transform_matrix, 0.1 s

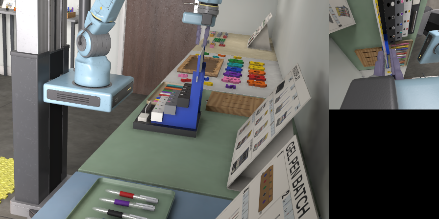R 527 -223 294, -3 0 -100, -99 -11 3, 12. Base. Camera 667 -1573 494, -17 93 -31, 97 21 9
matrix: 0.112 -0.993 -0.035 0.527 -0.994 -0.112 0.002 -0.223 -0.006 0.034 -0.999 0.294; gripper: 0.012
base: 0.000 0.000 0.000

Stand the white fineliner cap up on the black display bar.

matrix: 0.321 -0.935 -0.151 0.512 -0.946 -0.325 0.000 -0.177 -0.049 0.143 -0.989 0.307; gripper: 0.015
